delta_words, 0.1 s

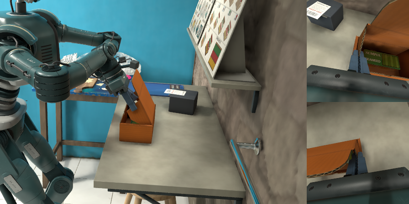R -37 469 1201, 54 84 -3, -2 -1 -100, 4. L -40 504 1397, 80 60 -5, -6 0 -100, 2. Base. Camera 603, 2 35 94, 100 -7 0

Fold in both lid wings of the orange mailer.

R right 0 open 15 L down 1 tipaway 0 open 1 B500500500
